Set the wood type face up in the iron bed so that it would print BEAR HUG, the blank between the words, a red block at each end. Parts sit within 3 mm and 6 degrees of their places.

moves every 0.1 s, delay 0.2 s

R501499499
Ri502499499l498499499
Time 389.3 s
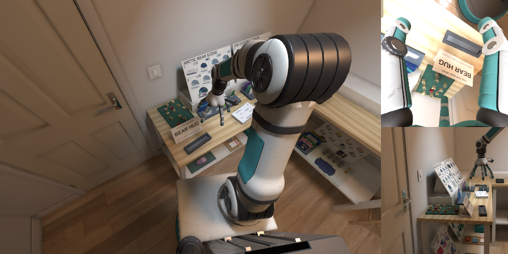C556 R531656382500600500401500487158t500410647i585472647m553573647r447573647l415472647e538535299

Ri510497495l490497495
Ri519494489l481494489
Ri518494489l482494489
Ri516495489l484495489
Ri512496490l488496490
hold
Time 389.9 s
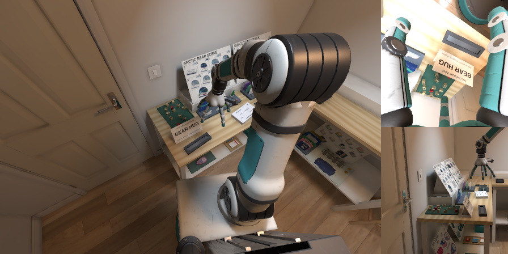C556 R531656382500600500401500487158t500410647i600467639m553573647r447573647l400467639e538535299

Ri505499496l495499496
Ri502500499l498500499
Ri501500500l499500500 B503497500
B511491500
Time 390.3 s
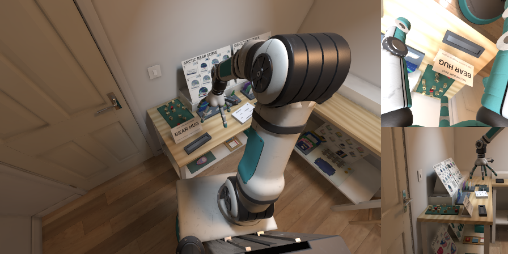C556 R531656382500600500401500487158t500410647i612464629m553573647r447573647l388464629e538535299

B521481500
B531472500
B539466500
B545462500
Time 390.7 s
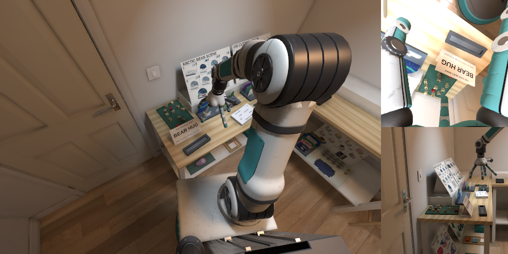C556 R532655383500600500401501487158t500410647i613464629m553573647r447573647l387464629e540534300

B547459501
B546459501
B543462500
B537468500
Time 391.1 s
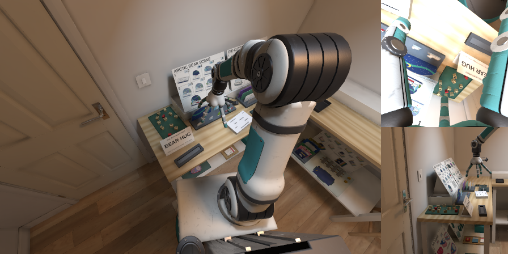C556 R532656382500600500401500487158t500410647i613464629m553573647r447573647l387464629e538535299

B529475500
B519483500
B509492500
hold
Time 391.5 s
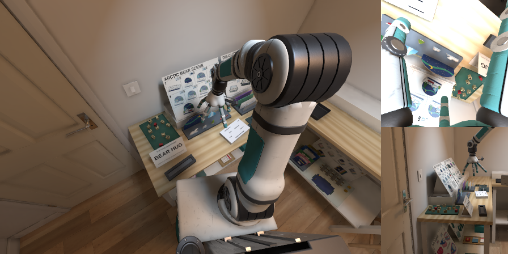C556 R531656381500600500401500487158t500410647i613464629m553573647r447573647l387464629e538534299

hold
hold
hold
hold
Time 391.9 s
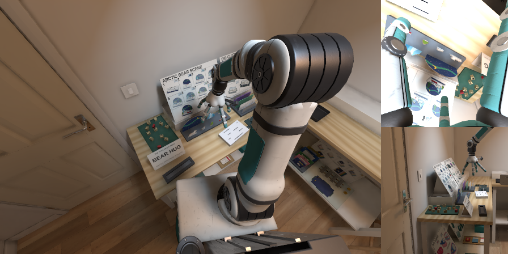C556 R531655382500600500401500487158t500410647i613464629m553573647r447573647l387464629e538534298

hold
hold
R493501495500497500500t500502500m499499500r501499500
R484503491500494500500t500505500m497496500r503496500
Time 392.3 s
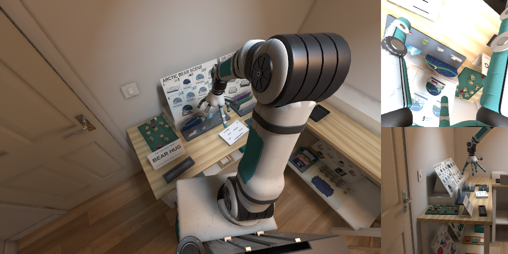C556 R531656382500600500401500487158t500410647i613464629m553573647r447573647l387464629e538535299

R475505488500491500500t500508500m495494500r505494500
R469506486500489500500t500510500m494492500r506492500
R463508484500487500500t500510500m494492500r506492500
R458509484500486501500t500508500m494491500r506491500
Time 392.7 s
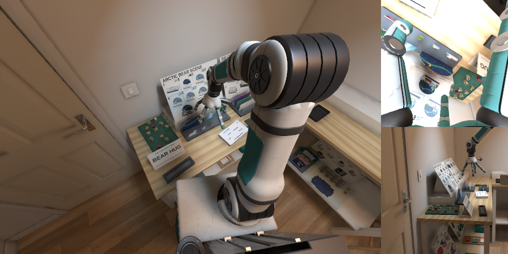C556 R525657379500600500402500479154t500415647i613464629m550569647r450569647l387464629e536534298

R453511485500486501500t500506500m494491500r506491500
R450512486500486501500t500505500m494491500r506491500
R447513489500487501500t500506500m495492500r505492500
R446514492500488501500t500506500m498497500r502497500
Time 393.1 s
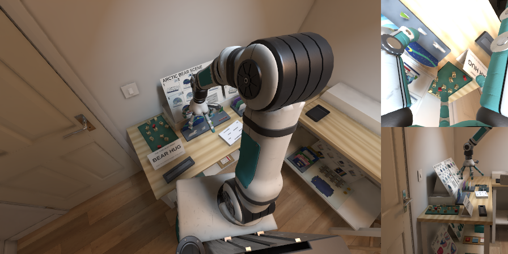C556 R507661373501600500408501460130t500426647i613464629m542559647r458559647l387464629e531535298

R446514497500490501500t500507500m498497500r502497500
R447514502500492501500t500501500m497497500r503497500
R450514508500494501500t500511500i497501502m491488499r509488499l503501502
R453514513t500499500i500499500m499500500r501500500l500499500
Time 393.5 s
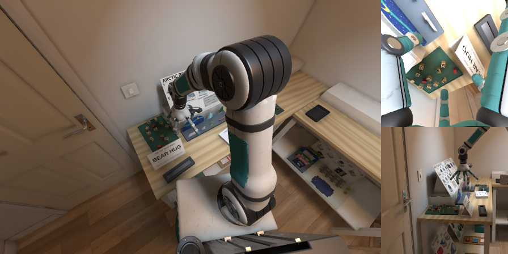C556 R483668370501600500417501444115t500433647i613464629m538552647r462552647l387464629e521539303

R459513517t500502500i501499499m502502500r498502500l499499499
R465511519501502501500i502499498l498499498
R473509519501503501500
R480507516500503501500
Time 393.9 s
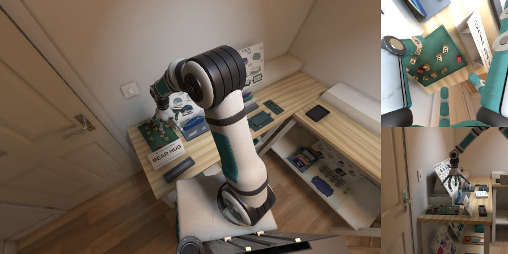C556 R465673374501600500420500440102t500438647i612464630m534547647r466547647l388464630e509547311

R490503509
R498500503
hold
hold
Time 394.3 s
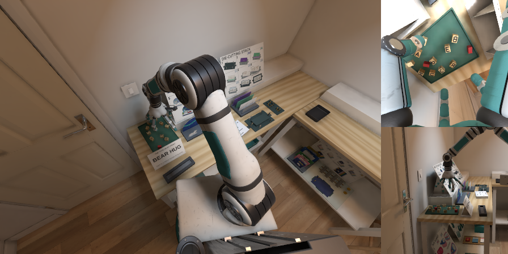C556 R454677382500600499418500443110t500437647i613463629m537550647r463550647l387463629e504554317

R501499499
hold
R501498498
R502498498
R502498499
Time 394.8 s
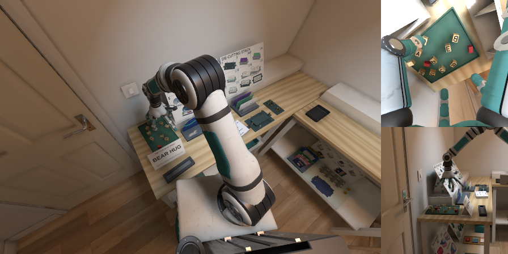C556 R454677382500600500418500443110t500437647i613463629m537550647r463550647l387463629e504554317

hold
hold
hold
R498502500500504500500t500503500m498498500r502498500
R495505501501508500500t500507500m496495500r504495500
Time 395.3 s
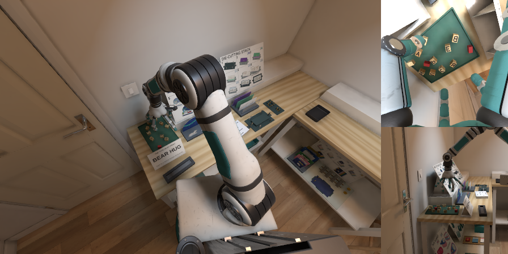C556 R454677382500600500418500443110t500437647i613463629m537550647r463550647l387463629e504554317

R491508502501513500500t500510500m494492500r506492500
R489510503500516500500t500511500m493491500r507491500
R487512503500520500500t500511500m493491500r507491500
R485513504500523500500t500511500m493490500r507490500
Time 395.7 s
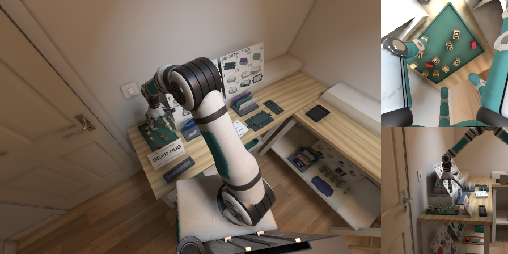C556 R451680383500600500410500455096t500445647i613463629m533545647r467545647l387463629e502556318

R484514504500526501500t500511500m493490500r507490500
R483515504500528501500t500511500m493490500r507490500
R482515505501530500500t500511500m493490500r507490500
R482516506501532500500t500511500m493490500r507490500
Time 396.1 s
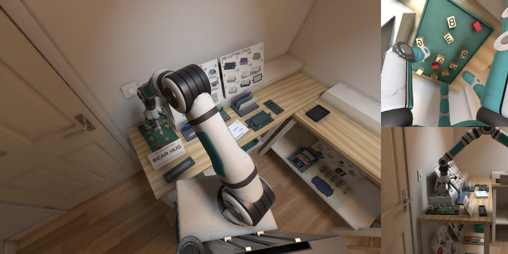C556 R444686385500600500401500490069t500458647i613463629m525534647r475534647l387463629e497562321

R484516506500535501500t500509497i498501502m495494498r505494498l502501502
R486515507500537501500t500502499i500501500m499499499r501499499l500501500
R488515509501537500500t500502500i501500500m499498500r501498500l499500500
R490515510501538500500t500508498i499500501m496494498r504494498l501500501
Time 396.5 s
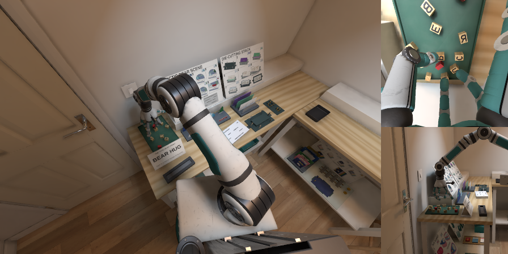C556 R436694388500600500408500538044t500471646i612464630m518524646r482524646l388463630e492571324

R492514511500538501500t500520491i494501505m489485493r511485493l506501505
R495514512500538501500t500499500i499500500m499500500r501500500l501500500
R498514512501536500500t500493503i503499497l496499497
R499513511501535500500i504499496l496499496
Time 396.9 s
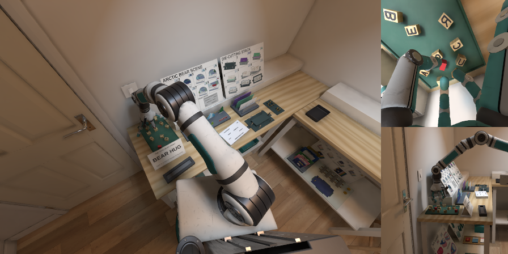C556 R432700393500600500442500582023t500483641i608465634m512516643r488516643l392465634e488581328

R500511511500532501500i504499497l496499496
R501509510500528501500i504499496l498499498
R502507509501522500500i504499496
R502506506501517500500
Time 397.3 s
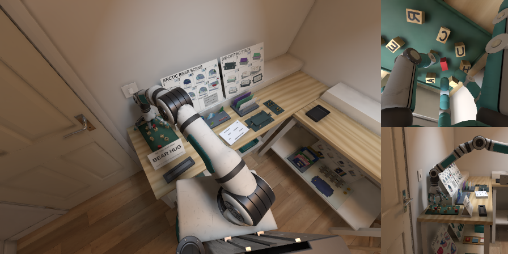C556 R431706398500600500489500599040t500472646i608465633m516523646r484523646l389464630e487589331

R502503503500510501500i502499498
hold
R501498499
Ri504499496
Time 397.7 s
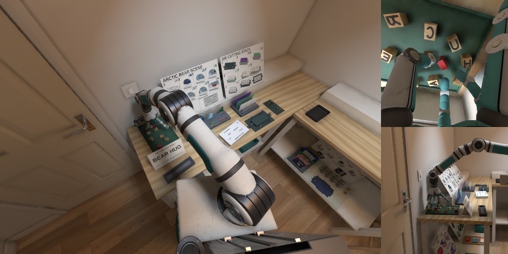C556 R431709401500600500510500599041t500472646i608465633m516523646r484523646l387463629e487593333

hold
hold
R501501499500498500500t500503500m499498500r501498500
R501504499500497500500t500503499
R501507499t500512495i502499498m494491496r506491496l503501503
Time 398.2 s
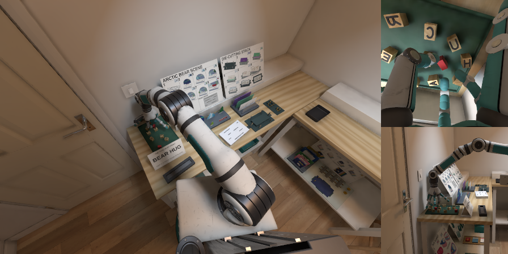C556 R431708401500600500510500600041t500472646i609465633m516523646r484523646l387463629e487593333

R501509499t500502500i504498496m500499500r500499500l500501500
R501508499501500500500t500503499m499498499r501498499
R501506499t500509495i502499498m495492496r505492496l502501502
R501503499t500497501i504499496m501502501r499502501l498499498
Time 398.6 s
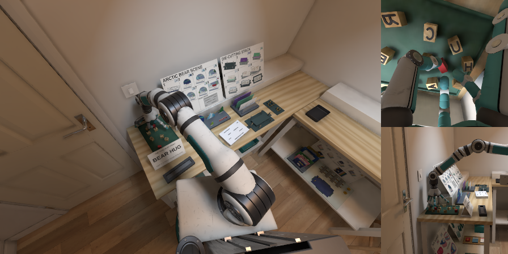C556 R431711400500600500507500600029t500479644i608465633m513519645r487519645l388463630e487595333

Rt500504499i502500498m498497499r502497499l499499498
Rt500499501i499501501m501501501r500500501l501500501
Rt500503499i498501502m499498499r502498499l503501503
Rt500503499i497501502m498498499r502497499l504501503
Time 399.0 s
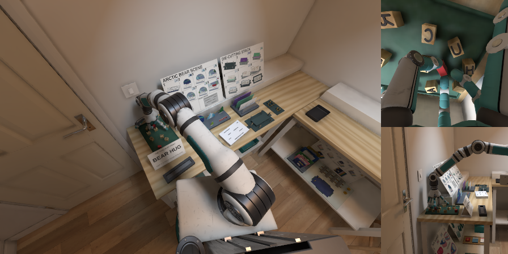C556 R431714401500600500507500600026t500480644i609464633m512517644r487518645l390464632e486596334

Ri496501503l505501504
R501498499t500502500i496501503m499500500l505502504
R501493499t500501500i494502504m501501501r501498499l506502504
R501488499l503501502
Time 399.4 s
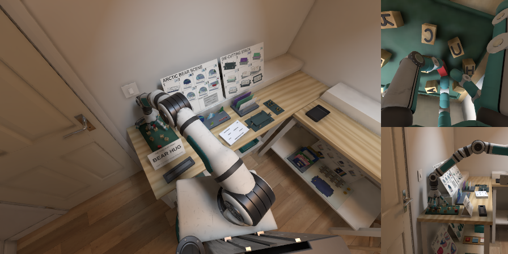C556 R431714401500600500507500600022t500482644i605466636m511515643r488517645l395466636e487596334

R501482499r500498500l502501501
R503477497t500500501i497501502r500499500l502501501
R510471490500497500500
R519468479500493500500m500501501l502501501
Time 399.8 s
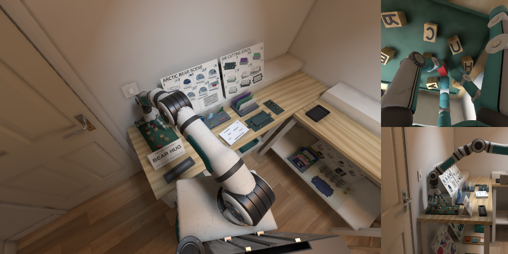C556 R431710400500600500507500600023t500482644i599468640m511516644r488517645l400467639e487593333

R527465469500490500500t500501499i500500499m500500501l502500501
R533464463500488500500i501499499l501500500
R537466459499486499500i501500499l500499500
R531474465499488499500t500500502i516495488m500500502r500500502l484495488
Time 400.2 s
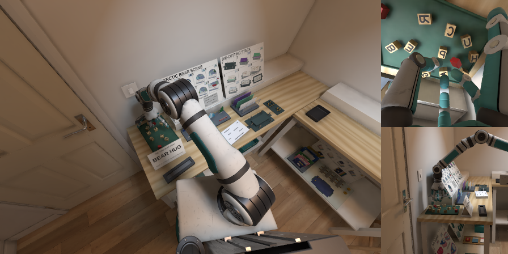C556 R438697393500600501498499600024t500482645i597469642m512516645r488516645l403469641e492575327

R517487482t500503502m498498501r502498501
Rt500501502r504495501
Rt500504500m497496500r502497500
Rt500504500m497496500r502496500
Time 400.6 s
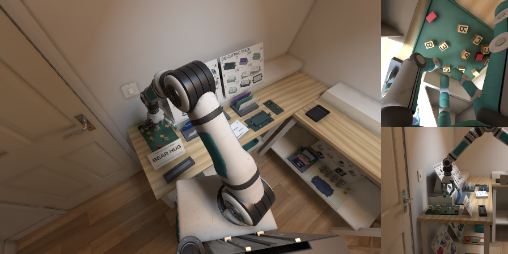C556 R449686380500600501483499599023t500482646i608465634m512516647r488516646l392465634e499558319

Rm498496500r502497500
Rt500502499m499498499r501498499l501500500
Rt500501500m499499500r501499500l500500499
hold
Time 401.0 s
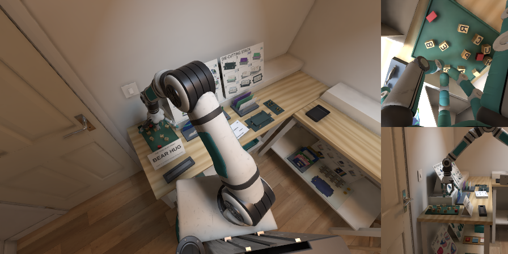C556 R449687380500600500483500599013t500487646i612464629m508512647r491512646l387464629e499559319

Rt500503499i497501502m498497499r502498499l502501502
Rt500500501i500500499m499499500r501499500l499500500
Rt500501499i500499500m499498499r501499499
R499501501500501500500t500500501i502499498m499499501r500500501
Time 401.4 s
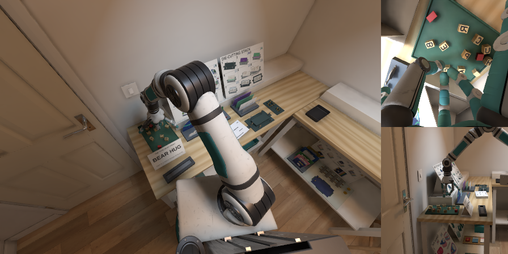C556 R449687380500600500483500599009t500489646i611464631m507510646r492510646l388464630e499559319

R492508508500505500500t500504500m497497500r502497500
R483516516500510500500m497497501r502497501
R475523523500513501500t500505500m496495501r503496500
R471527527501515501500t500505500m495494502r504496500
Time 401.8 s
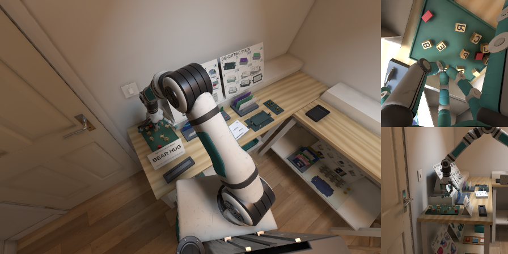C556 R447689383501600500488500599006t500490647i610464631m507509647r492509647l387464629e498561321

R469529529501517501500r506494501
R470528528500517501500t500503498i504499497m495494498r505496498l501500500
R475524524500514501500t500505497i502500499m494493497r505496496l503501503
R481518519501511501500t500505497i501500500m494494497l504501503
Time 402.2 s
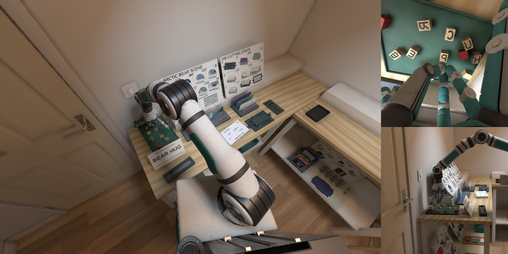C556 R434701394500600500511500599000t500494648i608464633m506506651r493507650l387464629e490579328

R490509510i498501502m494495497r505497496l506502505
R498501502501502500500i497501502
R501498499i497501502l506502504
Ri497501502l505501504
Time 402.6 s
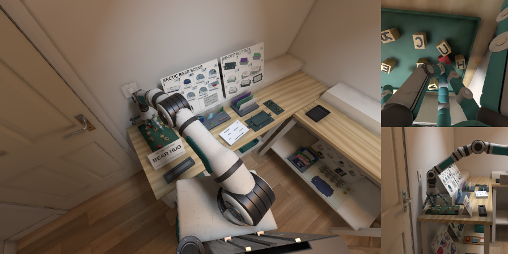C556 R427708401500600500524500597000t500494647i609465633m506504650r493506648l392465634e486596333

R501500499i495501503
R501504499i496501503
R501509499500500501500i496501503r505497497
R501509499
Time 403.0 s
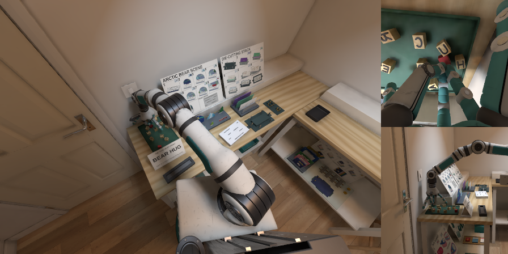C556 R427708401500600500524500597000t500494647i604466636m506504650r493506648l397466637e485596333

R501506499t500504497r504497497
R501503499
R501502499m495496497
hold
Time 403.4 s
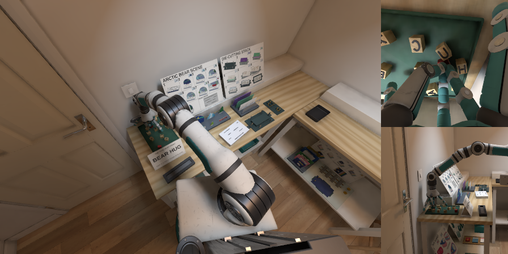C556 R427712401500600500525500597000t500494647i602467638m506504650r493506648l398467638e485599333

hold
hold
R502496499500501500500t500504498m496498498
R502493500t500501498i503499498m498501499r503500498l497499498
R501492500500501500500t500496499i508498494m501506499r501503499l492498494
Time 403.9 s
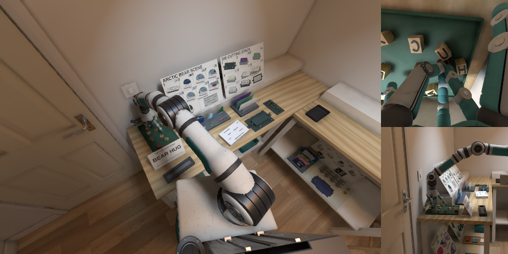C556 R427712401499600500524500597000t500493647i601467638m505503650r492505647l398467638e485599333

R501494499t500493499i511497491m504510499r499505499l491497492
R501496499m504510499
Rt500497500m504510500l496499496
R501500499m501503498
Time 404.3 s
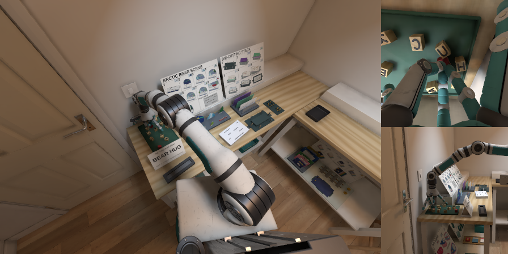C556 R427710401500600500526500597004t500489646i608465634m506505649r492507646l391465633e485598333

R501502499l494498494
R501504499m499498498r501501500l496499496
R501506499
R501505499t500501500m500499500l496499496
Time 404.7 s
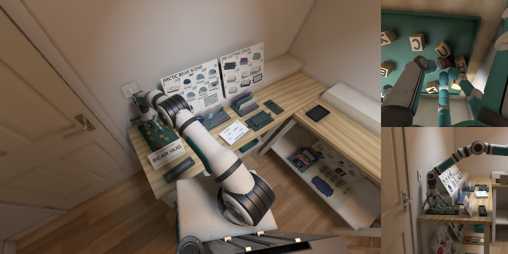C556 R427711401500600500526500597012t500486646i612464629m508512647r491510646l391465633e485598333

R501503499l496499496
R501501499m499498500l496499496
Rt500501500
Rt500502499i499500501m499498499r501499499l497499497
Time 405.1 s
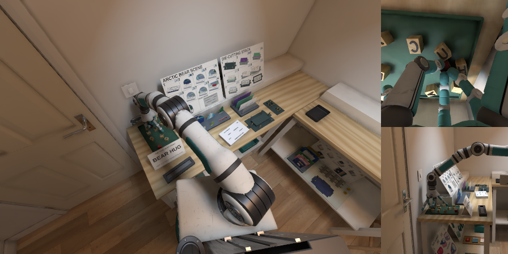C556 R427713401500600500526500597011t500487646i612464629m507511646r492510646l391465633e485600333

Rt500503498i496501504m499498498r502498498l499499499
R502501499500499500500i495502505r502498499l501500501
R503500500500495500500i494502505m499499499l502500501
R503499501500489500500i495502504l502501501
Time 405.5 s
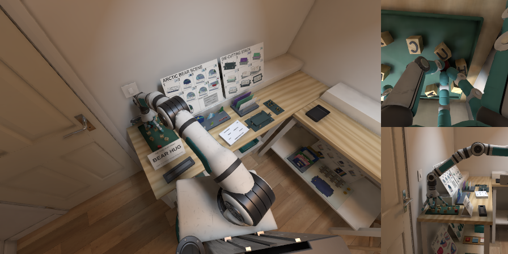C556 R427713401500600500526500597009t500487646i612464629m507510646r492510646l391465633e485600333

R504499502500481499500i496501503l502501501
R505499503500476499500i495501504l505502503
R505499503500474499500t500497502i507497494m500502501r499502501l493498494
R504499502500478499500t500498501r500502501
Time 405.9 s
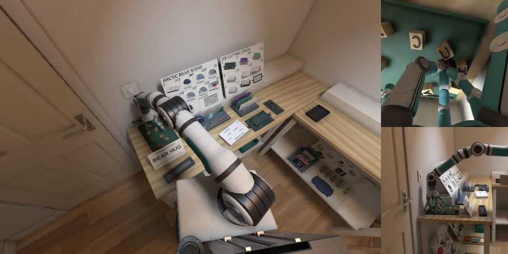C556 R427713402500600500510500600005t500489644i606466635m507508645r493508645l394466635e485601334

R502499500500489500500t500501500i504499497m499500500r501500500l496498497
Rr502499499l504501503
Ri496502503
R501499499500500500500i497501503l506502504
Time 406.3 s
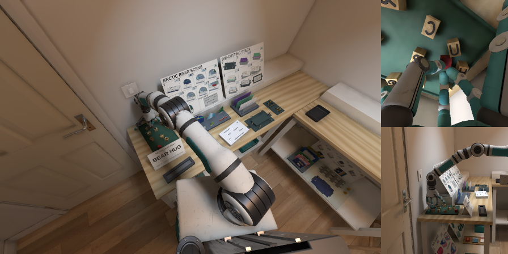C556 R428713403501600500481500598007t500488645i611464631m507509645r493509646l389464631e486601334

Ri497501502l504501503
Ri495501503l503501503
Ri496501503l502501502
Rt500498501i507498494m500502501r500501501l491497493
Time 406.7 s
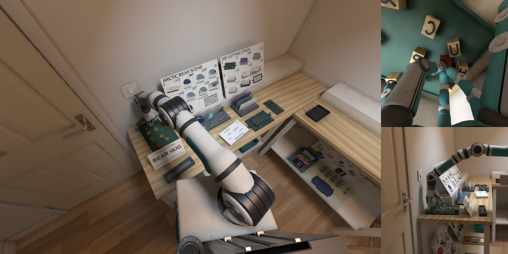C556 R428713403501600500481500598005t500490645i606466635m507508645r493508645l396466636e486601334

R501497499t500499500m500501500r500501500l492497493
R501493499t500493501m503506501r497506501l492497493
R501488499t500483502m509514502r491513501
R501487499500500501500t500478502i502499498m512518501r488518501l498499498
